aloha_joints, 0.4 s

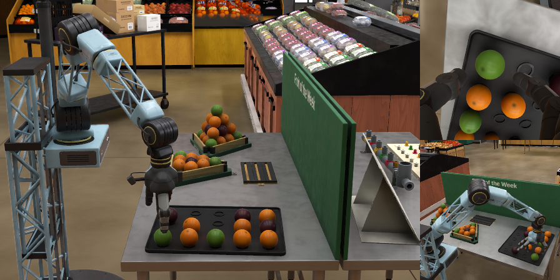R joints 75 41 23 92 -19 51 -143, 426 -624 91, 0 0 -100, -14 99 0, 67, tips 0 -46 176, 30 122 160, 0 45 178, -30 125 157. Torso joints 486. Base. Camera 487 -2325 845, 5 96 -28, 100 -5 -1
[1.315, 0.716, 0.400, 1.605, -0.336, 0.893, -2.501, 0.44, 0.000, -0.046, 0.176, 0.030, 0.122, 0.160, 0.000, 0.045, 0.178, -0.030, 0.125, 0.157, 0.486, 0.000, 0.000, 0.000]

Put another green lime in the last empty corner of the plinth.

[1.307, 0.747, 0.387, 1.616, -0.350, 0.851, -2.491, 0.38, 0.000, -0.041, 0.176, 0.030, 0.125, 0.156, 0.000, 0.040, 0.178, -0.030, 0.125, 0.157, 0.486, 0.000, 0.000, 0.000]
